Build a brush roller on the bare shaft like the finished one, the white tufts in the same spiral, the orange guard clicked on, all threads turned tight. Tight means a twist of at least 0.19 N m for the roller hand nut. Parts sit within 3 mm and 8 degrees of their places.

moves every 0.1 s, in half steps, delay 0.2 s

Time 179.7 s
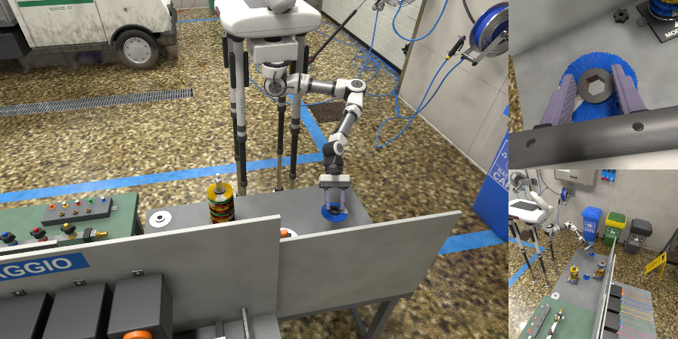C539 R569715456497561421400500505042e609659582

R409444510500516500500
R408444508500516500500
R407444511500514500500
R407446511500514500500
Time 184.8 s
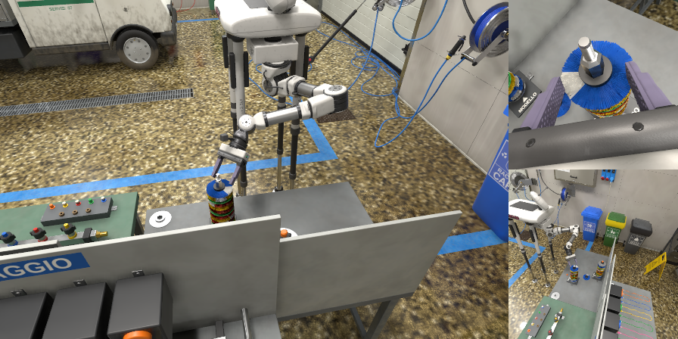C539 R464691471459562433415500552072e577641533

R574556505501496502500
R564568481500496500500
R552576461500496500500
R544578449500496500500
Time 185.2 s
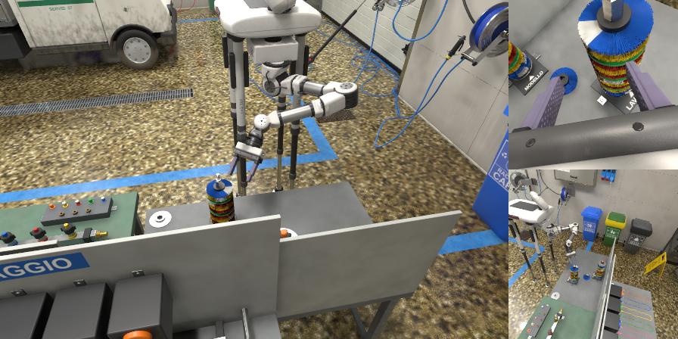C539 R480696479461561432413500549072e590646545

R533576441500496500500
R526574436
R520572432500496500500
R516572429
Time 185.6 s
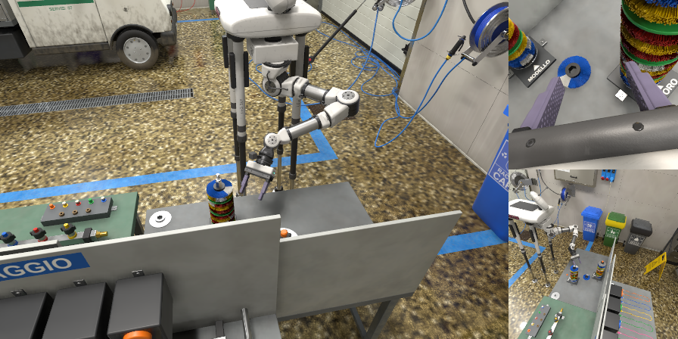C539 R491715469463561430411500547072e593656547

R511570428
R506568428500498500500
R501566435500496500500
R499560445
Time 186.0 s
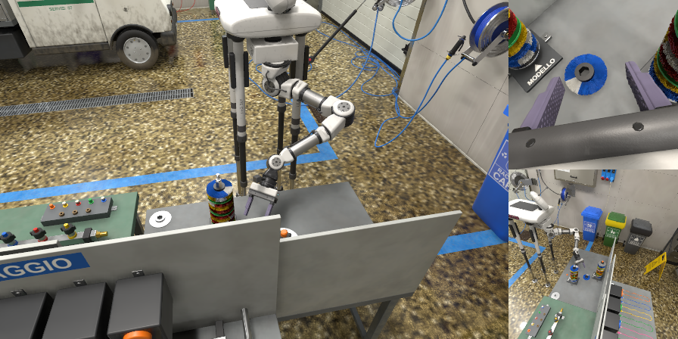C539 R495730453464562430411500545072e588666542

R498546461
R496532475500498500500
R496516488
hold
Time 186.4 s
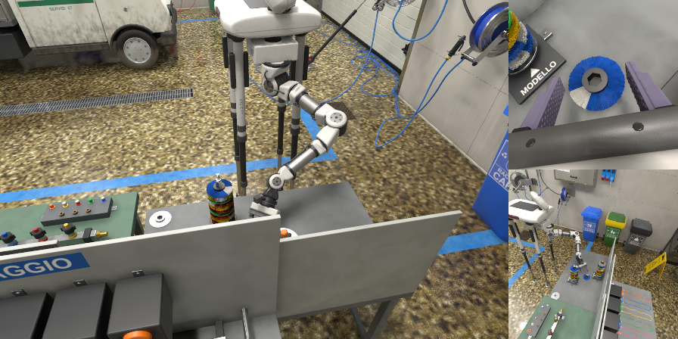C539 R495743442465562429410500544072e581673537

hold
hold
hold
R497520486500500500488
R493542472
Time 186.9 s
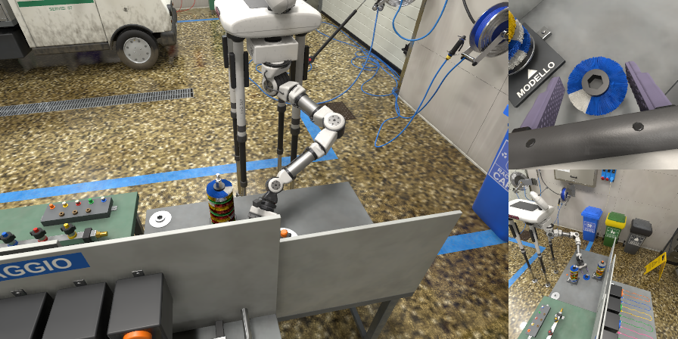C539 R494745440466562429410500543072e579675536

R492554475
R496552484
R498538492
R499524498
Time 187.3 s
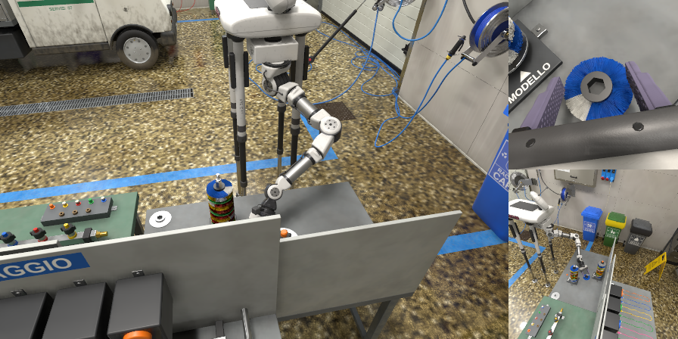C539 R493752436466562429410500543072e575679534

R500512500
hold
hold
R500500500499500498460
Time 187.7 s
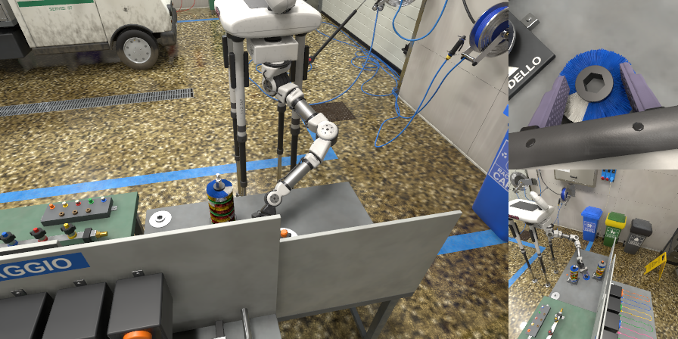C539 R493758435466562429410499543060e573684534

R500500500499500498460
R498500501500500500460
R500500500501500502460
R500500500500500500490
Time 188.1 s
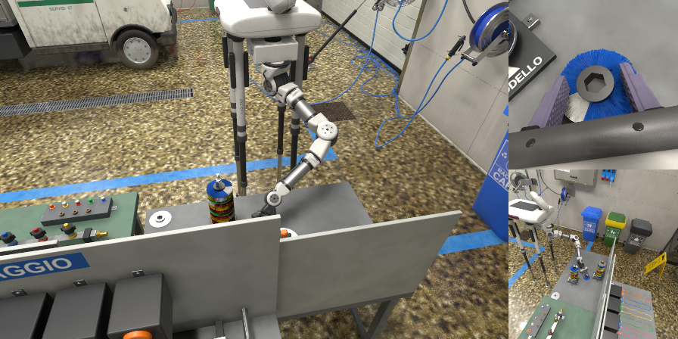C539 R493758435466562429410501543053e572684534

R500500500500500500490
R500500500500500500490
hold
hold
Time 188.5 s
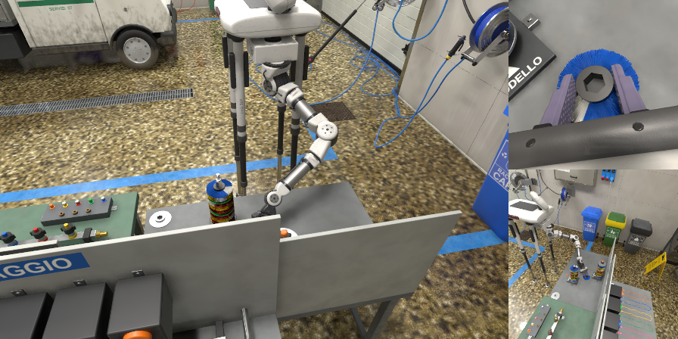C539 R493758435466562429410500543042e573684534

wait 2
R500478500500498500500
R501454502500496500500e511478499
R501428506500494500500e519464502
R501412511500492500500
